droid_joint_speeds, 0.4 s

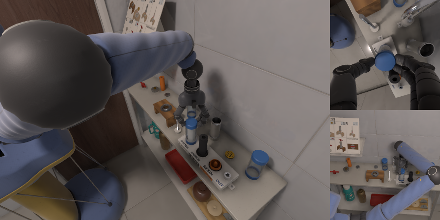R joints -24 124 20 112 -71 25 165, 633 -551 169, 0 0 -100, 81 -58 0, 49, tips 0 -37 176, 15 35 178, -15 33 178. Torso joints 546. Base. Camera 227 -919 716, 45 62 -65, 76 -65 -9

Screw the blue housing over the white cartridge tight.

[0.00, -0.01, 0.01, 0.00, -0.01, -0.01, 0.15, 0.77, 0.000, -0.034, 0.009, 0.000, 0.024, 0.005, 0.000, 0.023, 0.005, 0.000, 0.000, 0.000, 0.000]
